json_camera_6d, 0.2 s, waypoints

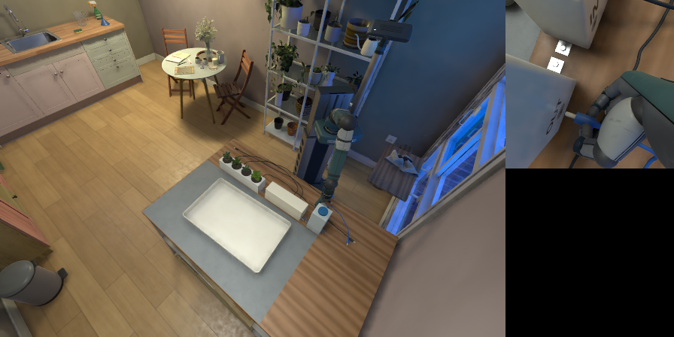R 448 303 1456, 24 97 0, -47 12 87, 4, tips 17 32 107, 19 55 108, 6 45 63. Base. Camera 2159, 2 -63 -77
{"arm": {"position": [0.448, 0.303, 1.456], "rotation": [-0.849, 0.206, -0.487, -0.473, 0.117, 0.874], "gripper": 0.004, "thumb": [0.017, 0.032, 0.107], "index": [0.019, 0.055, 0.108], "middle": [0.006, 0.045, 0.063]}, "base": [0.000, 0.000, 0.000]}

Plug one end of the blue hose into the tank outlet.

{"arm": {"position": [0.444, 0.307, 1.454], "rotation": [-0.849, 0.205, -0.487, -0.473, 0.116, 0.874], "gripper": 0.000, "thumb": [0.017, 0.034, 0.105], "index": [0.020, 0.050, 0.105], "middle": [0.006, 0.045, 0.063]}, "base": [0.000, 0.000, 0.000]}
